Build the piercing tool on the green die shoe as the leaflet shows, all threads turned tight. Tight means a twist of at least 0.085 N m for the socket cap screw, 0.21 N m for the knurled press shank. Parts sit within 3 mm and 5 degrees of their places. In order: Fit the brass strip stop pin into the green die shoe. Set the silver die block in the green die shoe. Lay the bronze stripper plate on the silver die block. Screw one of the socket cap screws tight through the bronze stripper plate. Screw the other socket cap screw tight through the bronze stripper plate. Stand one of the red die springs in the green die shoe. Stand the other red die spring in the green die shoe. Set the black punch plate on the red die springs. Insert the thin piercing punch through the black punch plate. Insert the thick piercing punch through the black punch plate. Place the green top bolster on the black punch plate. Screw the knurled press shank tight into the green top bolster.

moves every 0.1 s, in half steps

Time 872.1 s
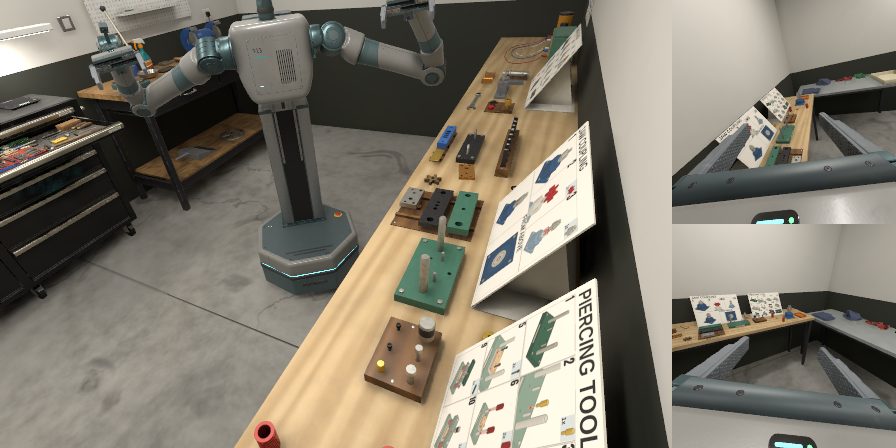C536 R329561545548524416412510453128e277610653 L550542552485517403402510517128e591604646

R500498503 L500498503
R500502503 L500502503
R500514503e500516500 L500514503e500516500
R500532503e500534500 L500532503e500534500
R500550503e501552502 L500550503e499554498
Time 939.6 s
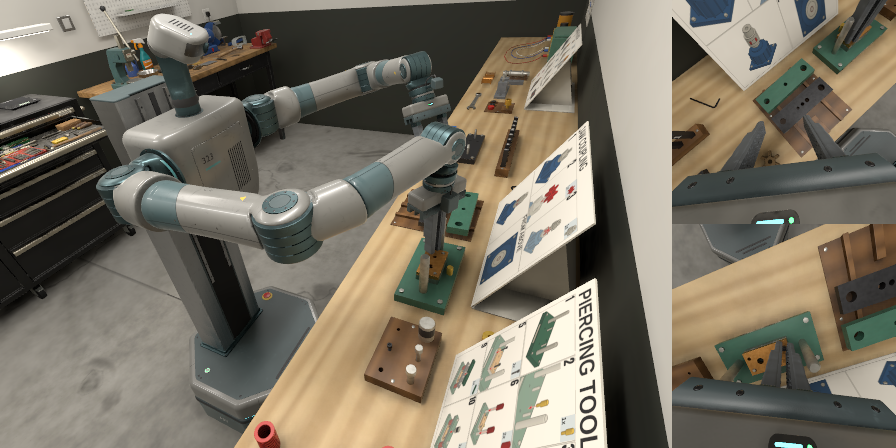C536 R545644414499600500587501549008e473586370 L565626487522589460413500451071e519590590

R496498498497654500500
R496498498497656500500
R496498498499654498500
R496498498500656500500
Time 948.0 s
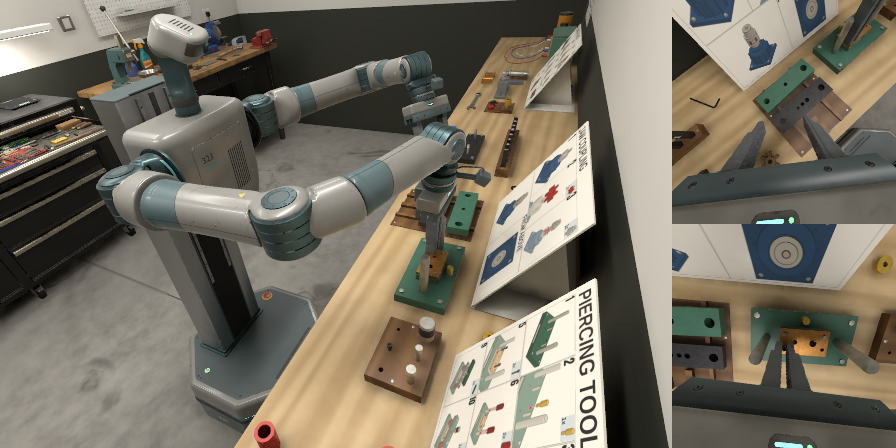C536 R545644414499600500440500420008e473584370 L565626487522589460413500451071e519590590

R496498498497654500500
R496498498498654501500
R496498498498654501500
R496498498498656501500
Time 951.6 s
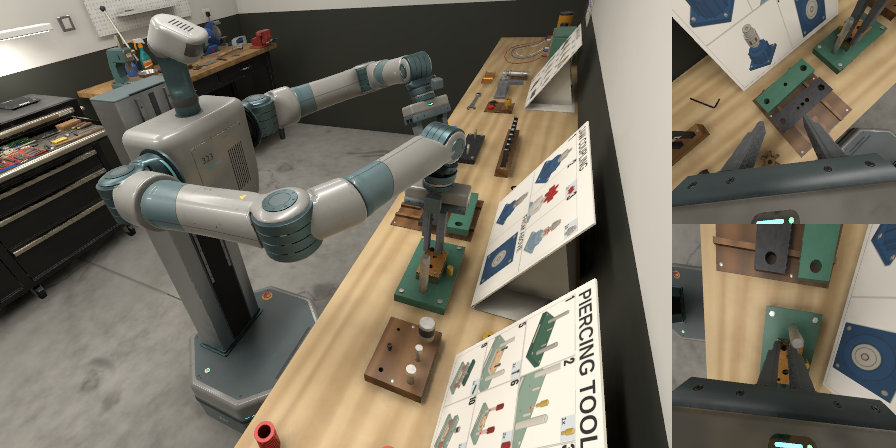C536 R545644414499600500593500464015e473585370 L565626487522589460413500451071e519590590

R497498500502344499500
R497498500503346500500
R496498498501346502500
R496498498501346502500
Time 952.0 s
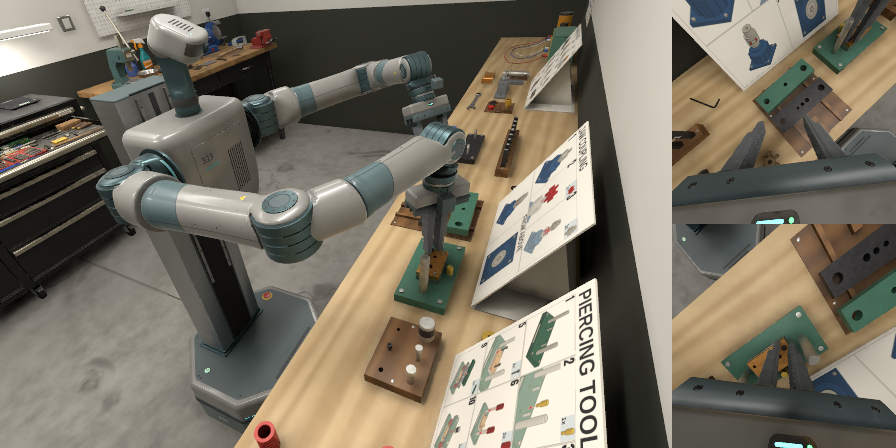C536 R545644414499600500591501542015e473586370 L565626487522589460413500451071e519590590

R497498500500344500500
R497498500502344499500
R497498500502352499500
R496498498500390500500
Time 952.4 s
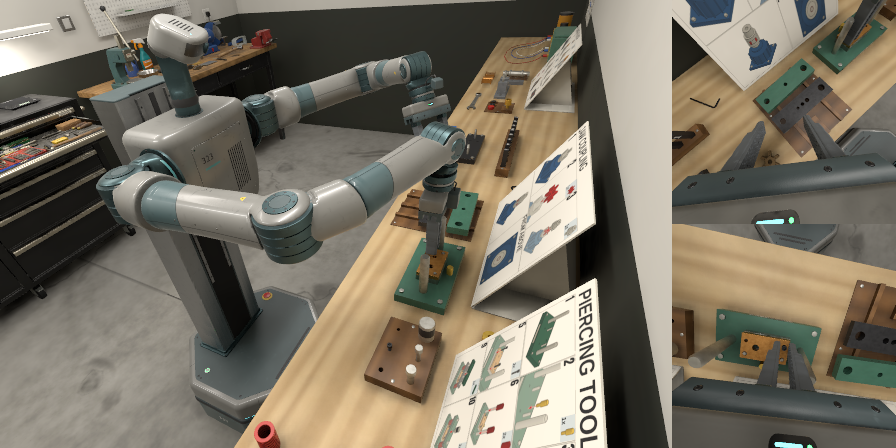C536 R545644414500600500533500594015e473586370 L565626487522589460413500451071e519590590

R497498500500434500500
hold
R497498500500490500485
hold
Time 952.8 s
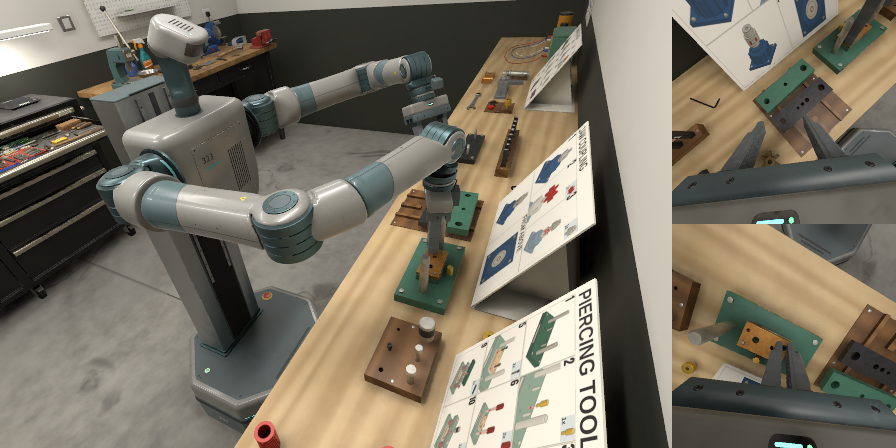C536 R545644414499600500514500599008e473586370 L565626487522589460413500451071e519590590

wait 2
R496498498500506500500
R496498498500544500500
R496498498500588500500
R496498498500626500500
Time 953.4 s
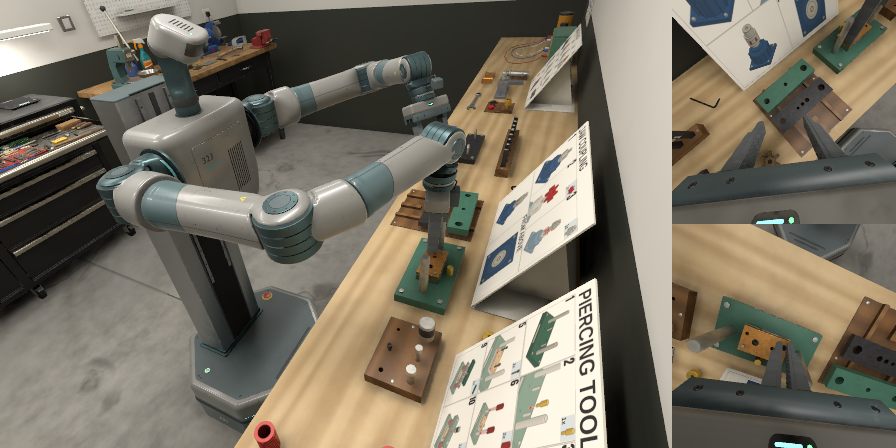C536 R545644414499600500530500595008e473586370 L565626487522589460413500451071e519590590

R496498498498644501500
R496498498498650501500
R496498498497654500500
R496498498497654500500
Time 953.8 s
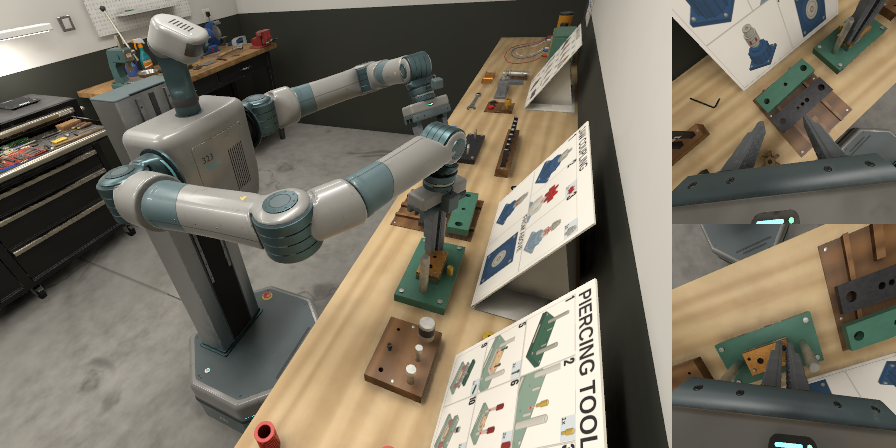C536 R545644414499600500587501549008e473586370 L565626487522589460413500451071e519590590

R496498498497654500500
R497498500499654498500
R497498500499656498500
R497498500499656498500
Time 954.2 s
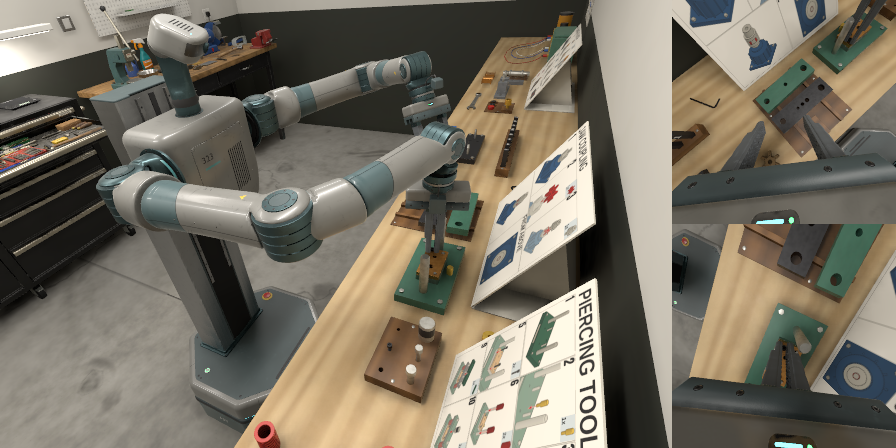C536 R545644414499600500596501471008e473585370 L565626487522589460413500451071e519590590

R497498500500656500500
R497498500500654500500
R496498498498654501500
R496498498498654501500
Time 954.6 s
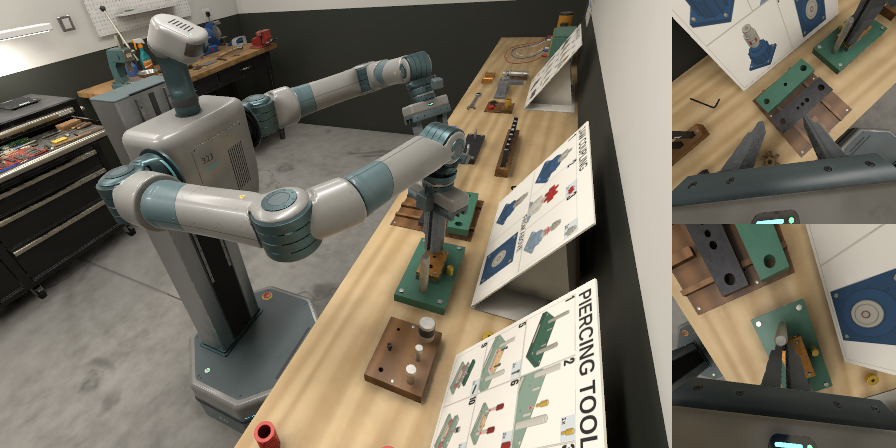C536 R545644414499600500545501411008e473585370 L565626487522589460413500451071e519590590

R496498498498656501500
R496498498497656500500
R496498498497656500500
R496498498497654500500
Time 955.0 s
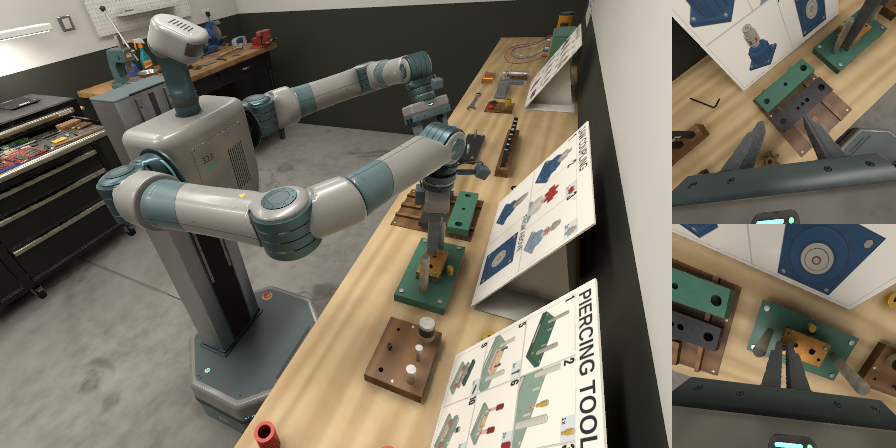C536 R545644414499600500467500406008e473584370 L565626487522589460413500451071e519590590

R496498498497654500500
R498498497497654500500
R498500497498656501500
R496498498498656501500
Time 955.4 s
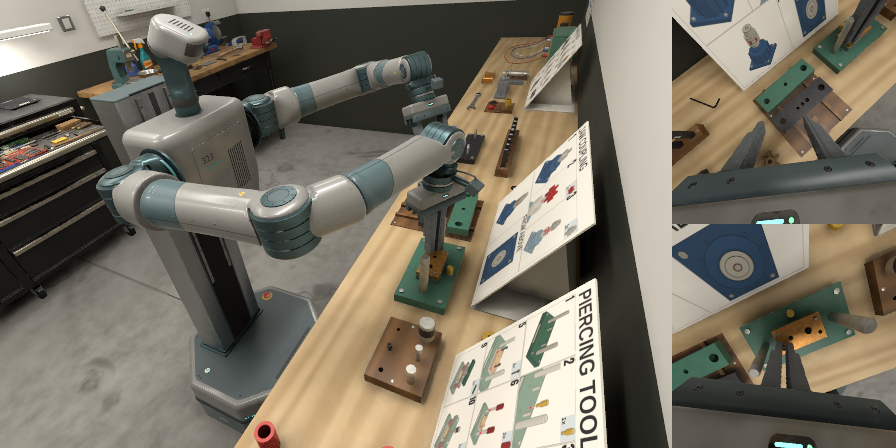C536 R545644414499600500409499458008e473583370 L565626487522589460413500451071e519590590

R496498498497656500500
R496498498497656500500
R496498498497648500500
R496498498500610500500
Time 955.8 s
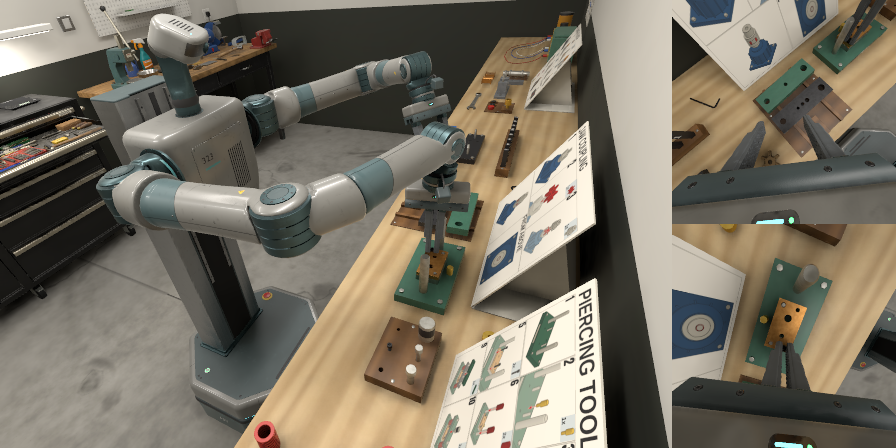C536 R545644414499600500407500536008e473583370 L565626487522589460413500451071e519590590

R496498498500566500500
hold
hold
hold
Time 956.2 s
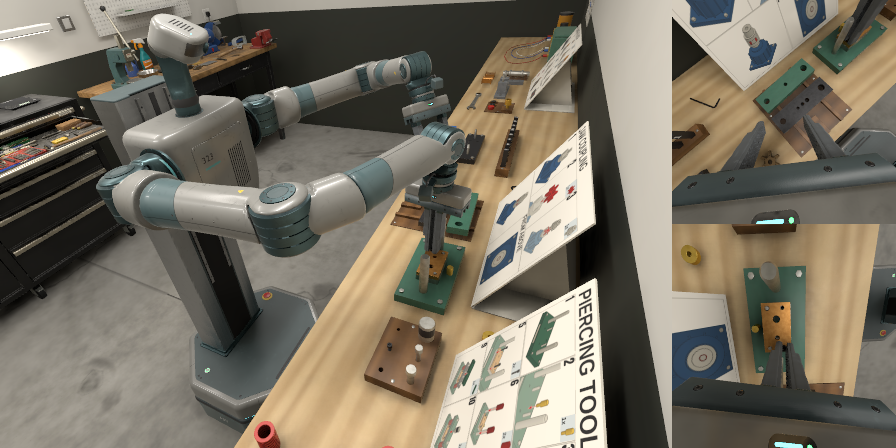C536 R545644414500600500421500561008e472582370 L565626487522589460413500451071e519590590

hold
R496498498500500500510
R496498498500500500507
hold
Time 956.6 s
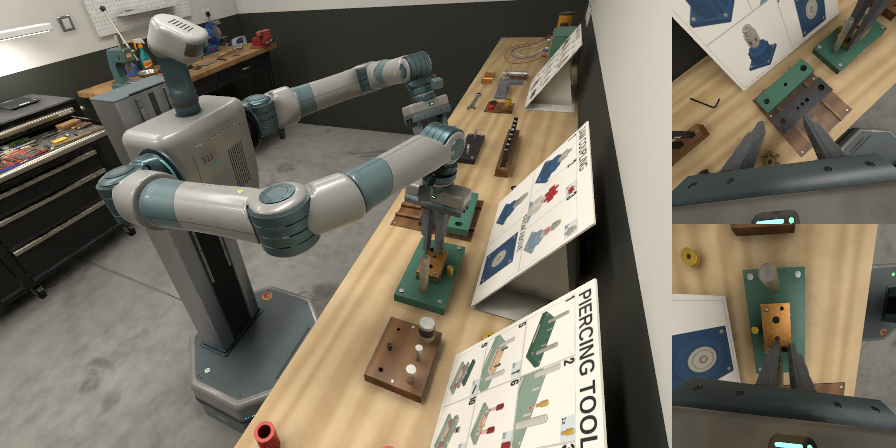C536 R545644414500600500421500562015e472582369 L565626487522589460413500451071e519590590

hold
R498498501500492500500
R497498500500454500500 L497498500
R497498500500410500500
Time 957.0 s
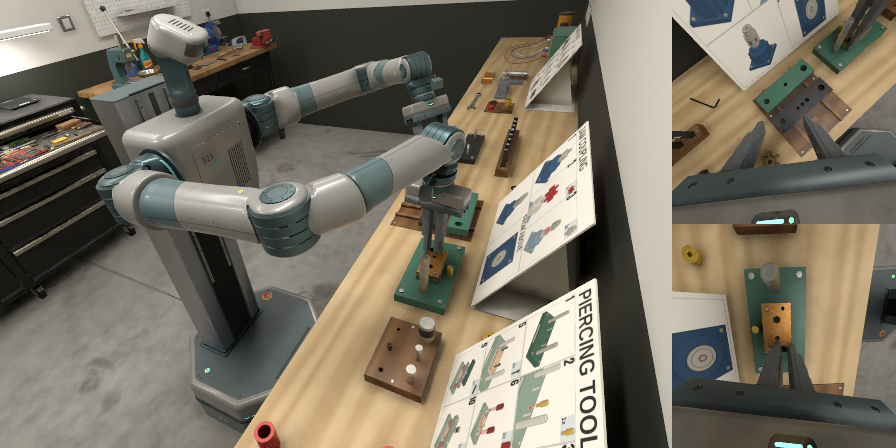C536 R545644414499600500419499558015e472582370 L565626487522589460413500451071e519590590

R497498500500374500500
R497498500500356500500
R497498500502350499500
R497498500502346499500
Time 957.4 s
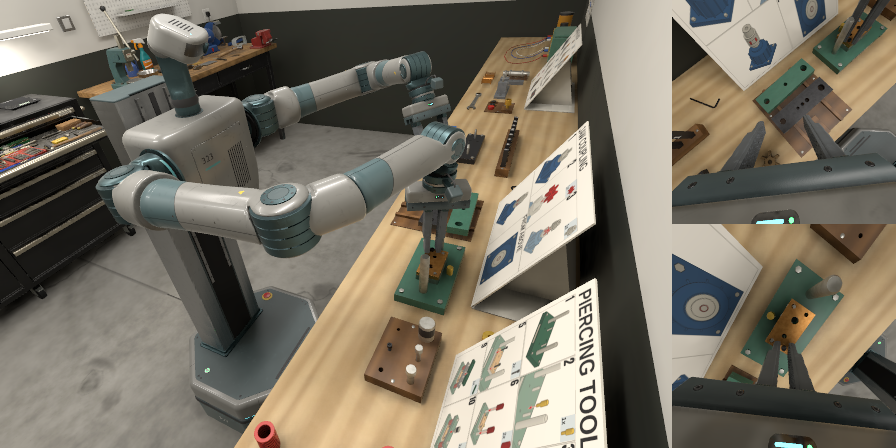C536 R545644414499600500400499494015e473583370 L565626487522589460413500451071e519590590

R496498498502346499500
R496498498500346500500
R497498500500346500500
R497498500500344500500
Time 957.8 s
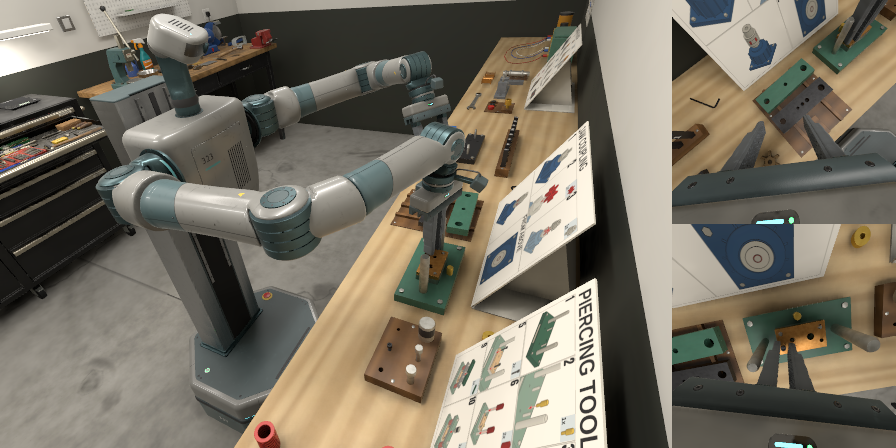C536 R545644414500600500435499424015e473584370 L565626487522589460413500451071e519590590

R497498500501344502500
R497498500501344502500
R497498500503346500500
R497498500503346500500
